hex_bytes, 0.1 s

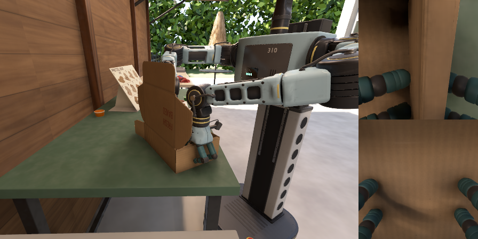R -33 325 628, 0 100 0, 52 0 -85, 81, tips 18 -49 131, 19 49 131, -19 49 131, -19 -49 131. L 64 329 486, 0 100 0, 52 0 -85, 13, tips 19 16 108, 19 -14 107, -19 -13 108, -19 15 108. Base. Camera 1122, 0 35 94, 100 -1 0

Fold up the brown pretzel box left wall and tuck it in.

8048047FD80080080047D8008008008007FA7F28008008008008008008007FF82E800800800E3F800800800800800800800800800800800800800800800
